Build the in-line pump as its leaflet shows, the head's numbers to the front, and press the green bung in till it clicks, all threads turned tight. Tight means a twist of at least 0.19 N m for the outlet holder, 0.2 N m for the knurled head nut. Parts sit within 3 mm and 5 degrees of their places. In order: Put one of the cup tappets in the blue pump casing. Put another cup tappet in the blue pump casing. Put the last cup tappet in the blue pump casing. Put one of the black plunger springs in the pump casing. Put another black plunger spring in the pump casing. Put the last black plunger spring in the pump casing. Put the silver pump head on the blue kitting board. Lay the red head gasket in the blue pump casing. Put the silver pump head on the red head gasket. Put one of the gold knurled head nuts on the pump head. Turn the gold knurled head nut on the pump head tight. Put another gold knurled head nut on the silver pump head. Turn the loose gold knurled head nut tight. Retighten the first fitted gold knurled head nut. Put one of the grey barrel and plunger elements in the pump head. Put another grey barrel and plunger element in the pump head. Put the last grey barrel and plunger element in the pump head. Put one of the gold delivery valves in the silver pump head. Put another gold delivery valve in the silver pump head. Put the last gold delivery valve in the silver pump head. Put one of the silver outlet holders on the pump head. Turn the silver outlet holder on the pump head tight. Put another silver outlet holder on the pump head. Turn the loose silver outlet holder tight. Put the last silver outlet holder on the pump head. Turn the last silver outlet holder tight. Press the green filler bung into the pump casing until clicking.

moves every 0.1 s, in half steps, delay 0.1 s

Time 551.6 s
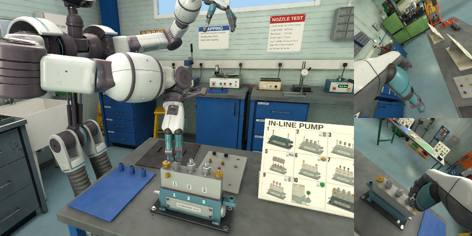C519 R496583407500600500494500400009t522546653i534572655m510580658e409508365 L554479548499600500401499511119t521514652i530370654m506370654e491486640

R495500497500396500500t500499500m500495497
R496500498501394498500t499499499m499493496e396474461
R496502498503394499500m499494497
R499502497503396499500e390484469
R497504496504402497500t499500500
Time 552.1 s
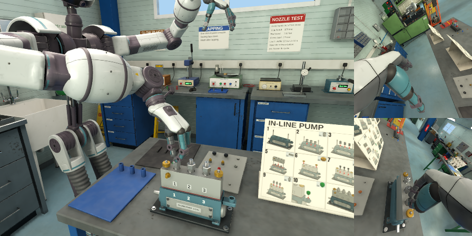C519 R495583407498600499572501431008t522544653i534572655m509573655e389502357 L553478548500600500401500511119t521514652i530370654m506370654e491486640

R500500496504408497500e415486482
R499498497504418497500t499500501
R499500497504426497500
R501502498503432499500
R502500496503438499500e489482499
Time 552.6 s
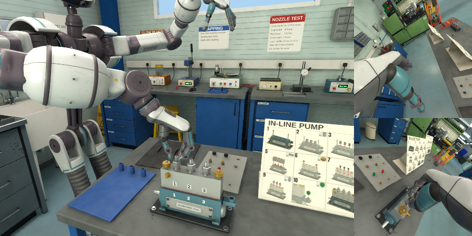C519 R495583407499600499600501508009t521544654i534572655m509573655e371498353 L553478548500600500401500511119t521514652i530370654m506370654e491486640

R502500496503444499500
R502500496503446499500
R501500498502444501500
R503500499502444501500e514520503
R503500499502444501500e516542504
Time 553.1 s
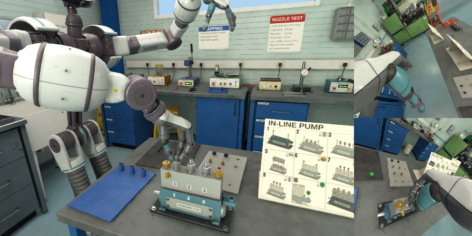C519 R495583406500600499583501556009t521544654i534572655m509573655e372498353 L553478548500600501401499511119t521514652i530370654m506370654e491486640

R503500499504444502500e521550504
R500502500504436502500
R503502499502426501500
R504498500500416500500
R504500502501406503500e591514524
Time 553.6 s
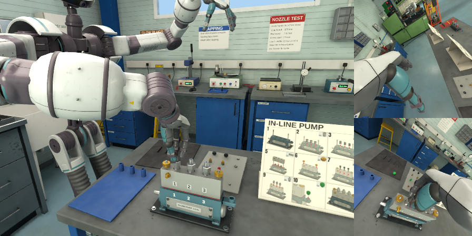C519 R496583406501600500533500594009t521544654i534572655m509573655e383508356 L553478548500600501401500511119t521514652i530370654m506370654e491486640

R502500501501400503500
R504498500499396502500e606504538
R504500502498394504500
R504498502498394504500e604482543
R501502503498406504500
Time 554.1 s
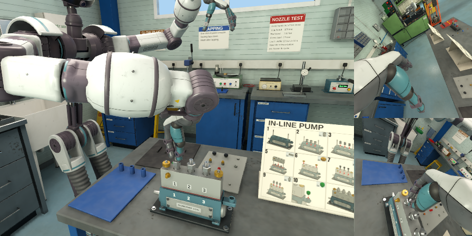C519 R496583406501600501442500581009t521544654i534572655m509573655e408508365 L553478548499600501401499511119t521514652i530370654m506370654e491486640

R502498501496444503500
R502496501496480503500
hold
hold
hold
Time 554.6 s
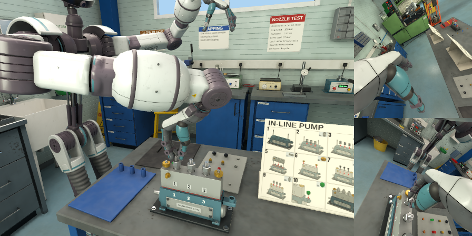C519 R496583406500600500423500564009t521544654i534572655m509573655e415507368 L553478548499600501401499511119t521514652i530370654m506370654e491486640

hold
R500502500t501500499
hold
R499500497
hold
